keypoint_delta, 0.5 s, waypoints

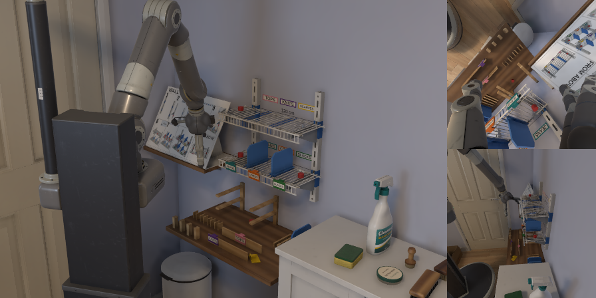R -88 750 2102, 9 93 35, 3 -36 93, 152, tips 0 -93 176, 30 122 159, 0 90 178, -30 125 157. Base. Camera 1131, 0 34 94, 100 0 0

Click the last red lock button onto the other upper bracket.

R475690412492510579592426510t500501500i500504497m500500500r500500500
